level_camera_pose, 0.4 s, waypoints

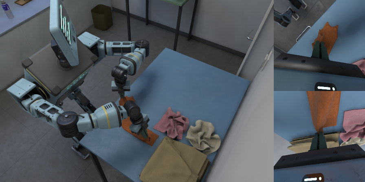R 20 1078 562, 33 92 -23, 56 1 83, 3. L -122 1079 846, 0 100 0, 100 0 -1, 4. Base. Camera 1962, -2 77 63, 100 3 0
R505769390533592477556501583003 L469770461500600500600500499004 B500500500

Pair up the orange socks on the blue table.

R510777393534591476557501582002 L474777464501600500600499499000
